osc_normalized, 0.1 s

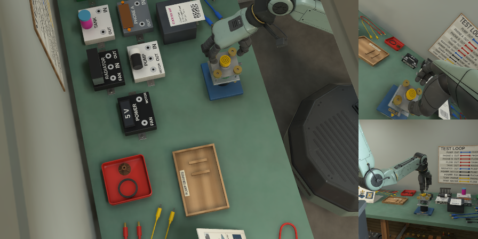R 525 -351 179, 0 0 -100, 93 -37 0, 60, tips 19 17 148, 31 95 150, 8 96 150, -13 48 80. Base. Camera 1046 186 1591, -20 -29 -94, -84 54 1

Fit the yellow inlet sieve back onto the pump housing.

[0.001, 0.003, 0.016, 0.000, 0.000, 0.000, -0.04, 0.000, 0.000, 0.000, 0.000, 0.000, 0.000, 0.000, 0.000, 0.000, 0.000, 0.000, 0.000, 0.000, 0.000, 0.000]
